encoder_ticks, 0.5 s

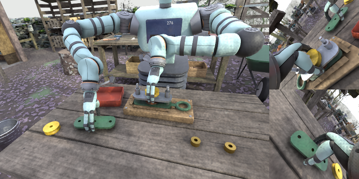R joints 85 59 -89 93 68 -51 74, 610 -191 24, 0 0 -100, 98 20 0, 67, tips 12 -1 104, 17 79 105, 3 79 106. L joints 83 34 -74 114 79 -115 133, 468 -1 72, 0 0 -100, -100 0 0, 56, tips 13 -5 104, 18 -74 105, 3 -74 105. Torso joints 211. Base. Camera 932 79 377, -82 -27 -50, -28 96 -7
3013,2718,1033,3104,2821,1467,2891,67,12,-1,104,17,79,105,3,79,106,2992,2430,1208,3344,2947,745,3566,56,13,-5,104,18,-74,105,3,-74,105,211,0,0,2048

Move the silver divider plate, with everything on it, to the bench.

3013,2720,1033,3107,2820,1467,2893,68,12,-1,105,17,79,105,3,80,106,3010,2436,1217,3352,2977,732,3574,39,14,-29,101,18,-57,104,3,-65,104,211,0,0,2048
